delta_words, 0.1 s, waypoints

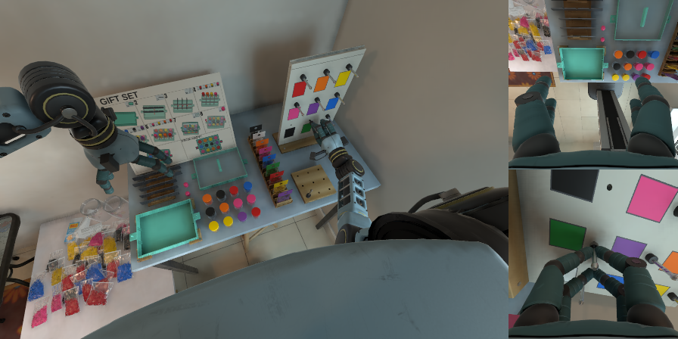R 247 594 540, -33 0 95, -25 -97 -9, 0, tips 18 -6 130, 19 9 130, -19 5 129, -19 -5 130. L -264 410 225, 0 100 0, 95 0 32, 112, tips 19 66 131, 19 -66 131, -19 -66 131, -19 66 131. Base. Camera 722, 0 87 50, 100 0 0

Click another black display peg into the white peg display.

R left 3 down 1 away 8 tipaway 0t500517490i501470480m500474483r500527482 L right 0 B500500500
